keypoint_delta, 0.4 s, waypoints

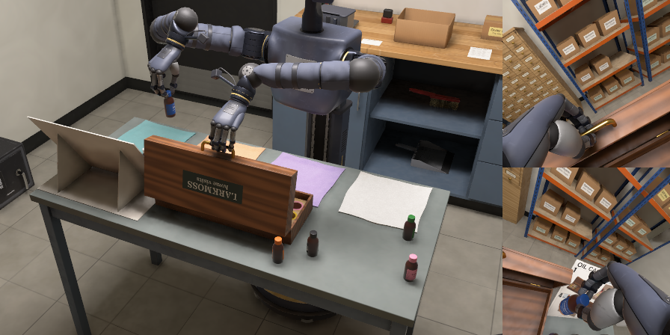R -267 717 1492, 0 100 0, -71 0 -71, 12, tips 16 31 124, 24 59 125, 6 59 125, -10 43 56, -22 42 51. L -110 804 1318, -22 97 -7, 43 16 89, 2, tips 17 -36 124, 21 -54 125, 5 -53 125, -12 -53 121, -31 -54 110. Base. Camera 1885, -1 56 83, 100 1 0

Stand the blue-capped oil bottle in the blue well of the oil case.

R501499501491500491508500509t501516495i499492497m500492496r500500500l500500500 L479493454506501514510505521t502480492i500509497m499500500r500503499l504506498
